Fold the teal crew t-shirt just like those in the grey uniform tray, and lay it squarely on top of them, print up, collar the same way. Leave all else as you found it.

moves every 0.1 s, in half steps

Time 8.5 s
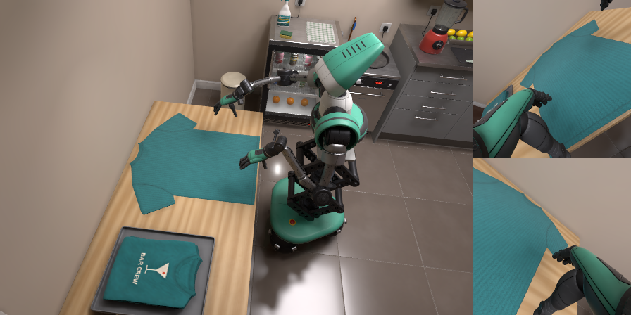C548 R499799598501600500401501512096t515488623i521606624m504606625r487607622l472604602e584769654 L536800505499600500599501487096t515512623i521394624m504394625r487393622l472396602e616807471

hold
L492492482500496500500
L478480454500488500500
L469472437500482500500
L466472433500480500500
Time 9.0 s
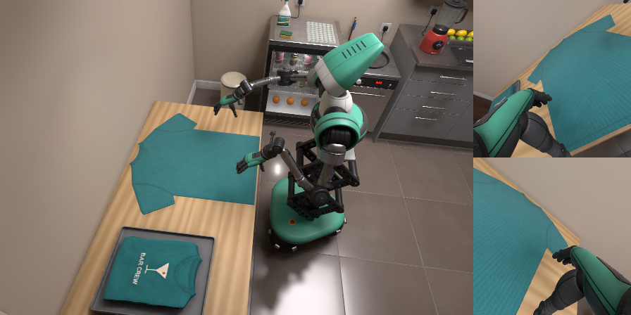C548 R499799598501600500401501512096t515488623i521606624m504606625r487607622l472604602e584769654 L531796495500600500600500497096t515512623i521394624m504394625r487393622l472396602e612806470

L468472433500482500500
L468472433500482500500
L468472433498482500500
L468472433498482500500
L468472433500480502500
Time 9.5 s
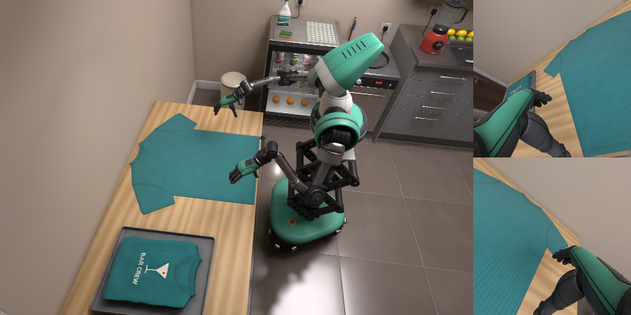C548 R499799598501600500401501512096t515488623i521606624m504606625r487607622l472604602e584769654 L522789477500600500599500514096t515512623i521394624m504394625r487393622l472396602e603801466

L468472433500480502500
L468474433498482500500
L468476433498482500500
L466476433500482502500
L466476433500482502500
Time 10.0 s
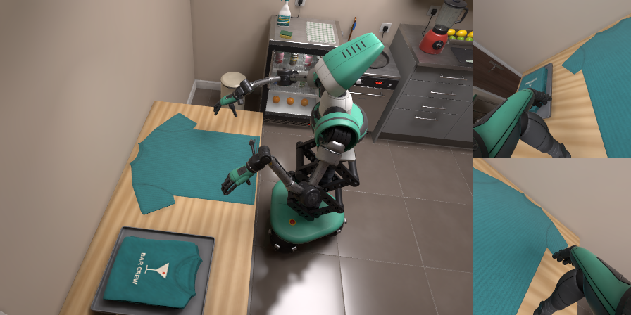C548 R499799598501600500401501512096t515488623i521606624m504606625r487607622l472604602e584769654 L513782459500600501595500531096t515512623i521394624m504394625r487393622l472396602e596795461

L468476433498480500500
L468478433498480500500
L468480435500482502500
L468480433500482502500
L468482433500482502500
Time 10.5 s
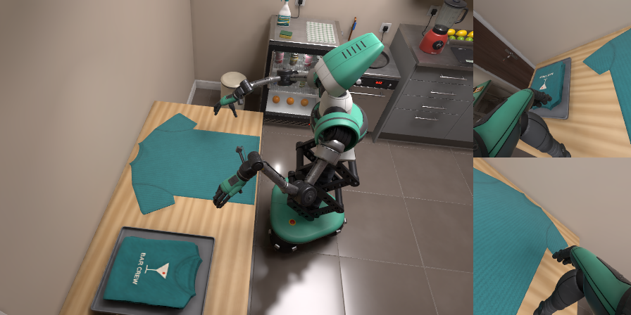C548 R499799598501600500401501512096t515488623i521606624m504606625r487607622l472604602e584769654 L504776441500600500588500547096t515512623i521394624m504394625r487393622l472396602e588786457

L468484433500482502500
L468484433498480500500
L468484433498480500500
L468486433498482501500
L468488435500482502500
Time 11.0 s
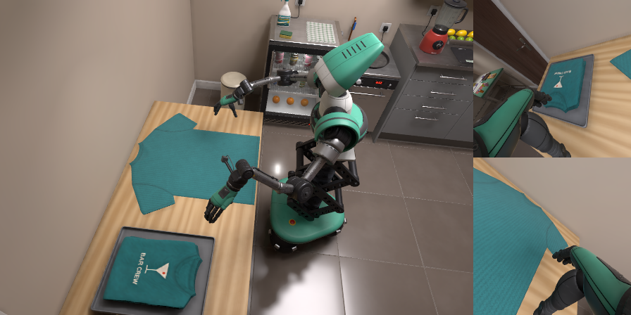C548 R499799598501600500401501512096t515488623i521606624m504606625r487607622l472604602e584769654 L495773422501600500579499562096t515512623i521394624m504394625r487393622l472396602e581775454

L468490433500482502500
L466492433498482501500
L466492433498482501500
L466492433498480501500
L466494435498480501500
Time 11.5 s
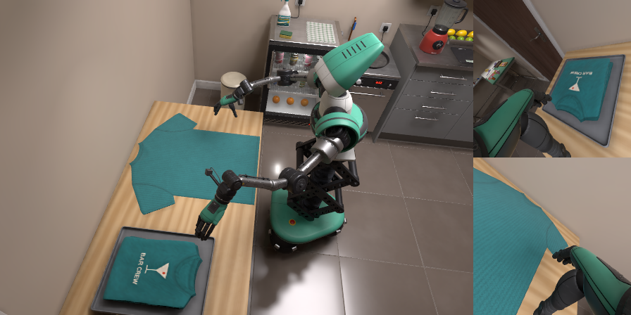C548 R499799598500600500401500512096t515488623i521606624m504606625r487607622l472604602e584769654 L486771404501600500567499575096t515512623i521394624m504394625r487393622l472396602e573761454

L465496437500482502500
L474498451500486502500
L489498477498494501500
hold
L498498501
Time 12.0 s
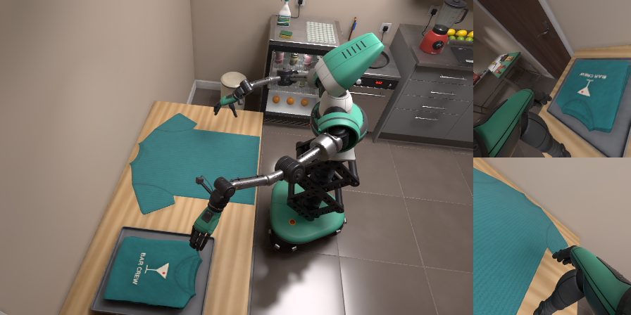C548 R499799598501600500401501512096t515488623i521606624m504606625r487607622l472604602e584769654 L482771396500600500561500579096t515512623i521394624m504394625r487393622l472396602e567747457

hold
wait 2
R502498500
R502496500 L500504500
R500496500e496506501 L500512500e498516500
Re491514502 L500520500e496528501
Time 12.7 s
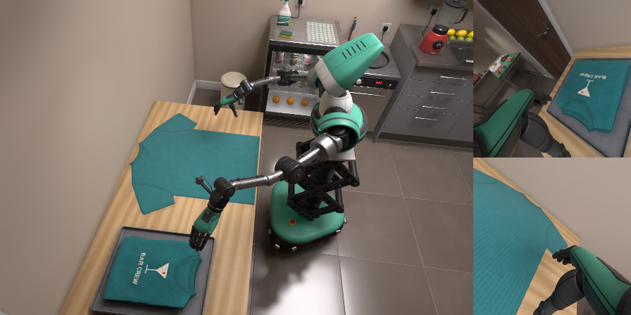C548 R499799598500600500401500512096t515488623i521606624m504606625r487607622l472604602e584770654 L482772396500600500561500579096t515512623i521394624m504394625r487393622l472396602e567748457

Re489522504 L500526502e494538499
R500496500e487522505 L498528501e494544499
Re485526505 L500534500e493550496
Re483530504 L500536500500500498500e493554496
Re479532503 L500538500e493558496
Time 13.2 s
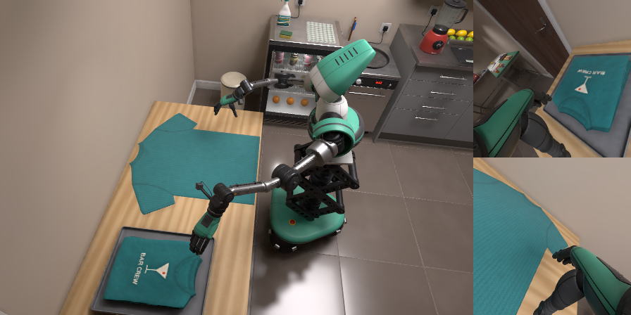C548 R499799598500600500401500512096t515488623i521606624m504606625r487607622l472604602e580776655 L482781396501600500561500579096t515512623i521394624m504394625r487393622l472396602e565761457

Re479532503 L500540500500500500500e493562496
Re479530501 L502538500e493562496
Re480530499 L502534499e493556496
Re480530499 L502532499e493552496
R500500500e480526499 L502528500e493546496
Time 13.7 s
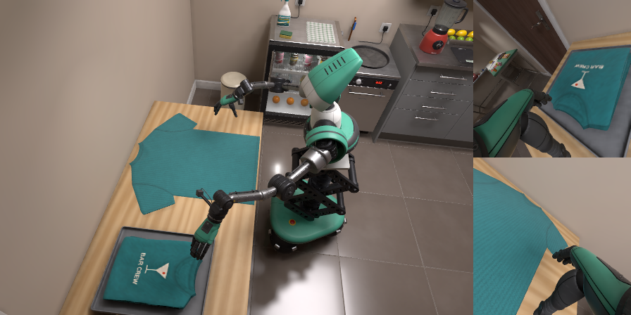C548 R499799598500600500401500512096t515488623i521606624m504606625r487607622l472604602e574785655 L482792396501600500561500579096t515512623i521394624m504394625r487393622l472396602e563777456

Re484522500 L502524500e494540499
Re488516499 L502518500e496530499
R502500499 L502508500e496518499
Le498508501
hold
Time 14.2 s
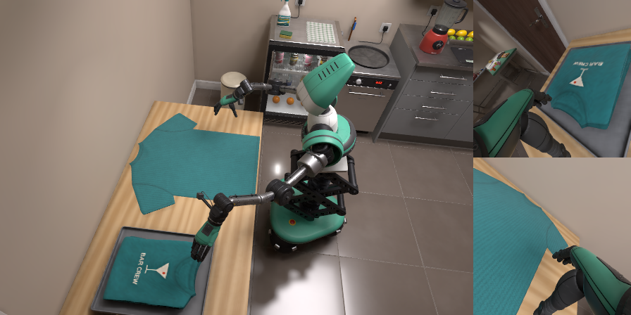C548 R499799598500600500401500512096t515488623i521606624m504606625r487607622l472604602e571789655 L482795396501600500561500580096t515512623i521394624m504394625r487393622l472396602e562784455

L500500500500500502500
hold
L500502500500500500500
hold
L497500503
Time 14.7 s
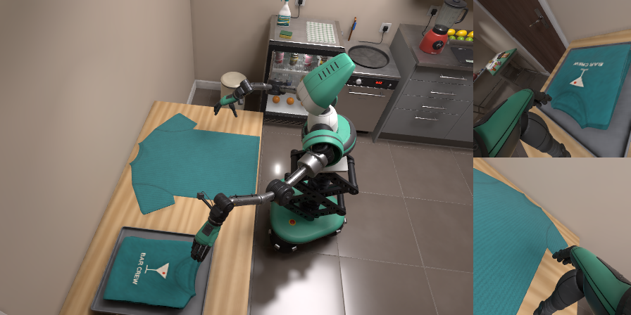C548 R499799598501600500401500512096t515488623i521606624m504606625r487607622l472604602e571789655 L482796396500600500561500580096t515512623i521394624m504394625r487393622l472396602e562784455

L486500517500504500500
L467504536500510500500e492498508
L446508557500516502500e487496511
L431510578500520502500e483494519
L421510601500524502500e478490524
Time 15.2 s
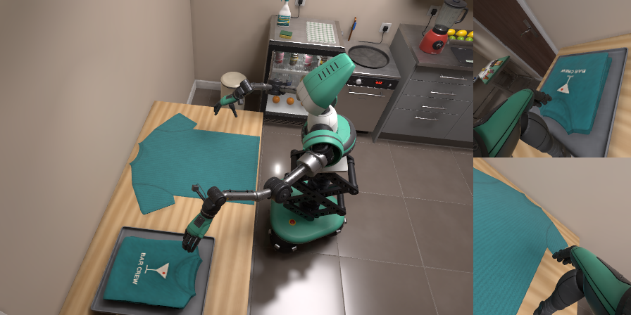C548 R499799598501600500401501512096t515488623i521606624m504606625r487607622l472604602e571789655 L471797408499600500569501572096t515512623i521394624m504394625r487393622l472396602e559783458

L418514616500528502500e477490528
L417518627500530502500e474488531
L422522632502528500500e473486535
L433524632502526500500e476486533
L444524627502524500500e479488530
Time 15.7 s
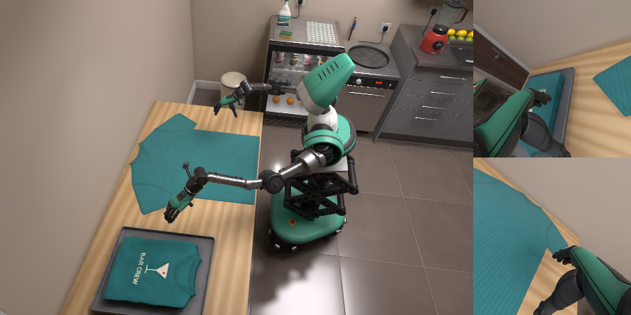C548 R499799598501600500401501512096t515488623i521606624m504606625r487607622l472604602e571789655 L450802442499600499585501553096t515512623i521394624m504394625r487393622l472396602e552780467

L455524615502522500500e481486528
L464524601500518498500e483486531
L475518582500514498500e486486524
L483514564502512500500e488492516
L488510544502508500500e493494513
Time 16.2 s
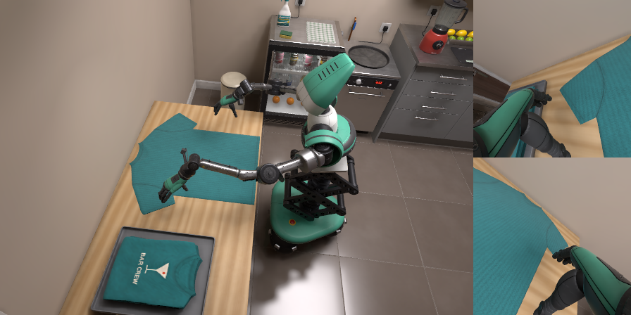C548 R499799598501600500401501512096t515488623i521606624m504606625r487607622l472604602e571789655 L442807467500600500592500539096t515512623i521394624m504394625r487393622l472396602e548776474

L494506527e496494509
L498504510500502500500
L500498502
hold
hold
hold
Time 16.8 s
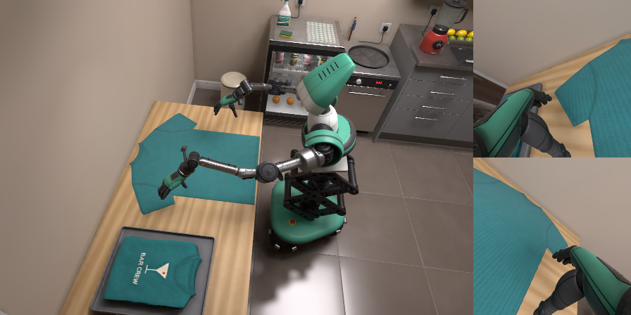C548 R499799598501600500401501512096t515488623i521606624m504606625r487607622l472604602e571789655 L441808471500600500593500536096t515512623i521394624m504394625r487393622l472396602e547775476

B500501497
B500505490
B499510481
B499515471
B499519463
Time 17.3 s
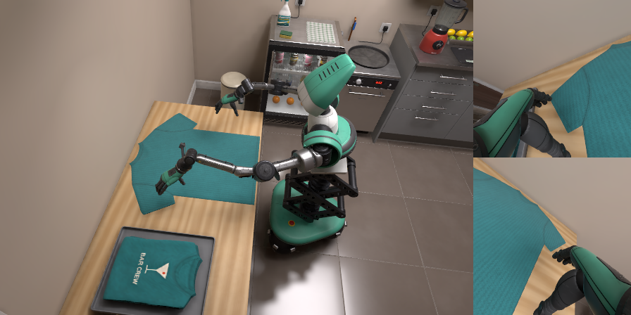C548 R501799602501600500402501517096t515488623i521606624m504606625r487607622l472604602e576789655 L436808478500600500595500531096t515512623i521394624m504394625r487393622l472396602e543775477

B499523454
B499526447
B499529440
B499533434
B499536429
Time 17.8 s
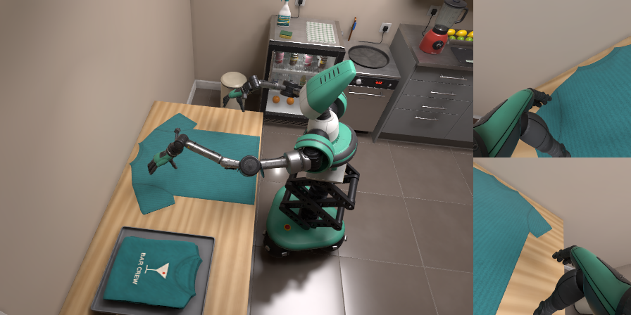C548 R512799616501600500407501537096t515488623i521606624m504606625r487607622l472604602e596789652 L422808507500600500599500511096t515512623i521394624m504394625r487393622l472396602e526775484

B499537425
B499539421
R500500502 B499540419
B500541418
B500540418
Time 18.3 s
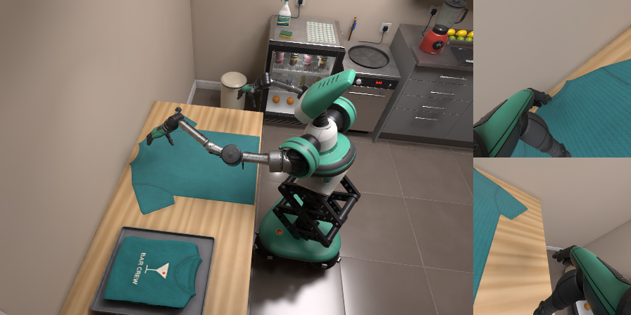C548 R531799630500600500422500563096t515488623i521606624m504606625r487607622l472604602e622789640 L413808553500600500598500481096t515512623i521394624m504394625r487393622l472396602e506775501

B500540419
B499539422
B499537425
B499535429
B499532435
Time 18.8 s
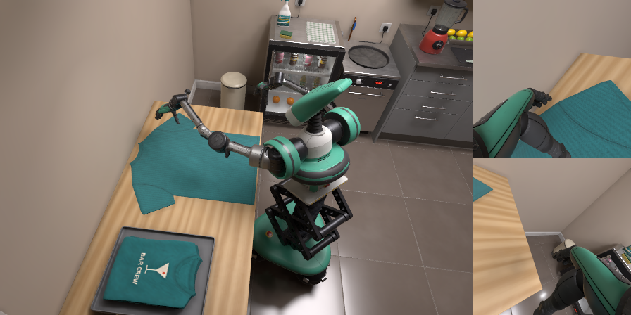C548 R553799639500600500444500583096t515488623i521606624m504606625r487607622l472604602e643789622 L418808598500600500589500454096t515512623i521394624m504394625r487393622l472396602e492775522

B499529441
B499526447
B499523455
B499518463
B499514472
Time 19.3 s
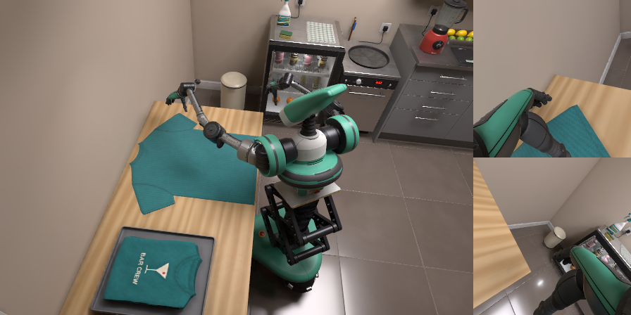C548 R568799641500600500460501592096t515488623i521606624m504606625r487607622l472604602e653789607 L428808626500600500579500438096t515512623i521394624m504394625r487393622l472396602e486775537

B499509481
B500505491
hold
hold
hold
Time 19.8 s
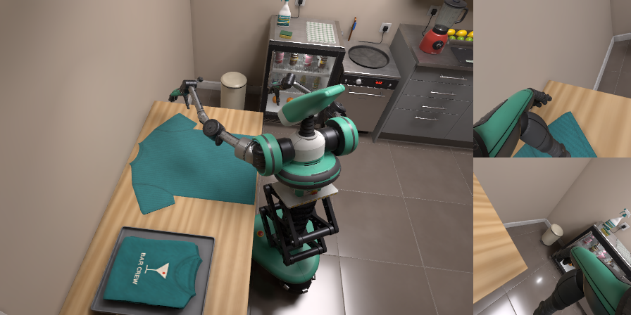C548 R571799641500600500464501593096t515488623i521606624m504606625r487607622l472604602e655789604 L430808632500600500576500435096t515512623i521394624m504394625r487393622l472396602e485775540

hold
R494500490500492500500t500503501i500497501m500497500r500497500l500498501 L500502498t500497501i500503501m500503500r500503500l500502501
R490500481500486500500t500508501i500492501m500491500r500491500l500494503 L500508500t500492501i500508501m500509500r500509500l500506503
R487500476500482500500t500512501i500489501m500488500r500488500l500492504 L500510500t500488501i500511501m500512500r500512500l500508504
R485502474500478500500t500512500i500488500m500488500r500488500 L500510500t500488500i500512500m500512500r500512500
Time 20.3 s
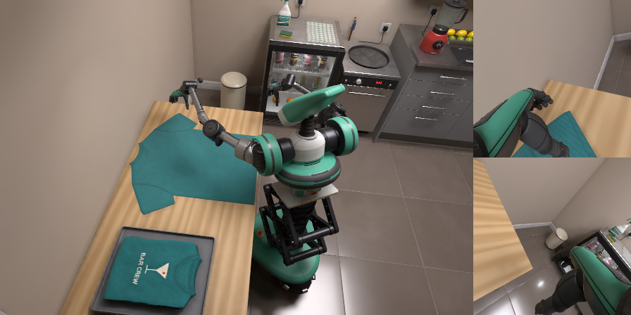C548 R568799637500600500454501589082t515498624i521595626m504596625r488596622l472598606e655790604 L430810632500600500576500435083t515502625i521405626m504404625r488404622l472402606e485776540

R482504469500474500500t500511500i500489500m500488500r500488500l501495502 L500512498t500489500i500511500m500512500r500512500l500505502
R481504467500474500500t500511500i500489500m500489500r500489500l501493503 L500512498500498500500t500489500i500511500m500511500r500511500l501507503
R478506464500472500500t500511500i500496500m500497500r500494500l500491503 L500514500t500489500i500505500m500503500r500506500l501509503
R476508462500470502500t500502500m500499500r500499500l500492502 L502514500t500498500i500501500m500501500r500501500l500508502
R476512460500468502500t500503500i500498500m500498500r500499500 L502516500t500497500i500502500m500502500r500501500
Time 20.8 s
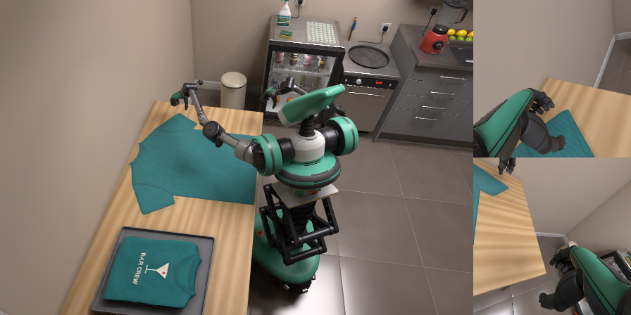C548 R562801628500600500432500573060t515511624i521585626m504586625r488585622l472586610e655792603 L430814632500600500577500436060t515489624i521415626m504414625r488415622l473414610e485778540

R477514458500466500500t501514499i500491500m500494500 L500516500t501486499i500509500m500506500
R475518455500464500500t500501500i500498500m500498500 L500518500t499500500i500502500m500502500r500502500
R473520455498464500500t500497500m500499500r500499500 L500518500500498500500t500504500m500501500
R473524455500464500500m500501500 L500518498m500499500
R473526455500462500500t500496500 L500518498t500503500
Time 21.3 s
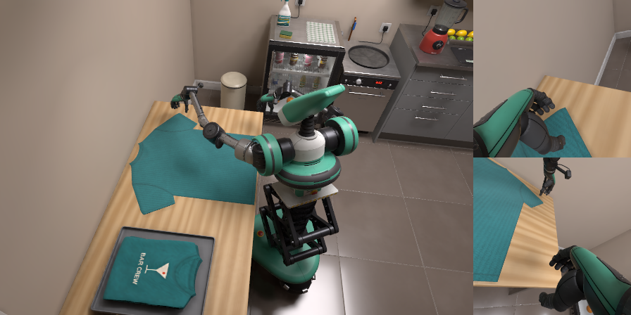C548 R555807616500600500411500546056t515512624i521583626m504583625r488584622l472586609e653796602 L430819631500600500577500437056t515489624i521418626m504417625r488417622l472414609e486780539

R473528455500462500500 L500518500
R473530457500464500500 L500516500
R475534457498466501500 L500516500
R475534457498466501500 L500516500500498500500
R476534460500468500500 L500516498
